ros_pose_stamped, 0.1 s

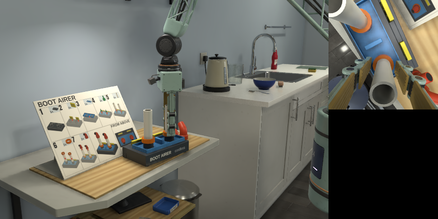R 693 -100 115, 0 0 -100, 34 -94 0, 62. Base. Camera 486 1211 518, 17 -96 -24, -99 -17 0
pose: {position: {x: 0.6929, y: -0.0996, z: 0.1149}, orientation: {x: -0.985, y: -0.171, z: 0.001, w: 0.000}}
gripper: {position: 0.0619}
base: {forward: 0.0000, left: 0.0000, turn_left: 0.000}

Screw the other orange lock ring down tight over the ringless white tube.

pose: {position: {x: 0.6929, y: -0.0998, z: 0.1149}, orientation: {x: -0.960, y: -0.281, z: 0.001, w: 0.000}}
base: {forward: 0.0000, left: -0.0001, turn_left: 0.000}
